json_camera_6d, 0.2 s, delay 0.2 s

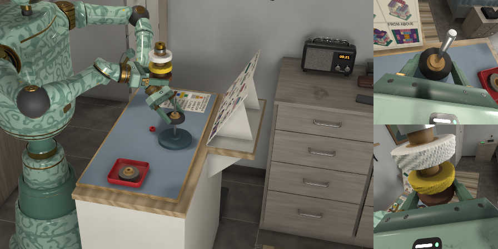R -86 -164 1782, 92 5 39, 31 51 -80, 77. L -49 -33 2076, 61 79 -1, -58 45 -68, 75. Base. Camera 1245, 1 -83 -55
{"right": {"position": [-0.086, -0.164, 1.782], "rotation": [0.240, -0.859, -0.452, 0.309, 0.509, -0.803], "gripper": 0.077}, "left": {"position": [-0.049, -0.033, 2.076], "rotation": [0.534, -0.419, -0.734, -0.583, 0.447, -0.679], "gripper": 0.075}, "base": [0.000, 0.000, 0.000]}

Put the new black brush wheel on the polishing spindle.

{"right": {"position": [-0.086, -0.164, 1.782], "rotation": [0.239, -0.859, -0.453, 0.309, 0.510, -0.803], "gripper": 0.067}, "left": {"position": [-0.049, 0.021, 2.112], "rotation": [0.535, -0.419, -0.734, -0.583, 0.446, -0.679], "gripper": 0.066}, "base": [0.000, 0.000, 0.000]}
